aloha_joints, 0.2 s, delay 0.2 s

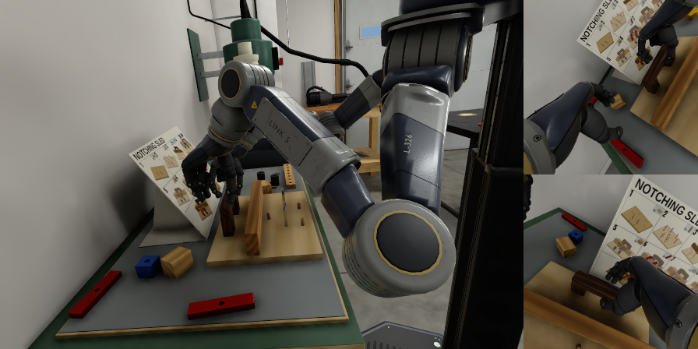R joints 0 54 -58 76 33 -70 41, 532 128 127, -10 21 -97, 92 39 -1, 38, tips 15 20 124, 24 74 126, 7 73 126, -10 40 66, -21 39 59. L joints 76 54 -65 118 52 -90 14, 442 304 202, 0 2 -100, -99 12 0, 51, tips 15 -14 124, 24 -80 126, 7 -80 125, -10 -40 66, -22 -39 59. Torso joints 633. Base. Camera 131 722 417, 41 -85 -33, -91 -40 -11
[1.329, 0.935, -1.129, 2.060, 0.906, -1.574, 0.244, 0.53, 0.015, -0.014, 0.124, 0.024, -0.080, 0.126, 0.007, -0.080, 0.125, -0.010, -0.040, 0.066, -0.022, -0.039, 0.059, -0.008, 0.945, -1.004, 1.328, 0.575, -1.215, 0.716, 0.40, 0.015, 0.020, 0.124, 0.024, 0.074, 0.126, 0.007, 0.073, 0.126, -0.010, 0.040, 0.066, -0.021, 0.039, 0.059, 0.633, 0.000, 0.000, 0.000]

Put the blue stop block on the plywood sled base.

[1.231, 0.986, -1.162, 1.669, 1.125, -1.322, -0.400, 0.54, 0.015, -0.013, 0.124, 0.024, -0.080, 0.126, 0.007, -0.080, 0.125, -0.010, -0.040, 0.066, -0.021, -0.039, 0.059, 0.119, 0.957, -1.016, 1.496, 0.595, -1.356, 0.681, 0.40, 0.015, 0.020, 0.124, 0.024, 0.074, 0.126, 0.006, 0.073, 0.125, -0.010, 0.040, 0.066, -0.021, 0.039, 0.060, 0.633, 0.000, 0.000, 0.000]
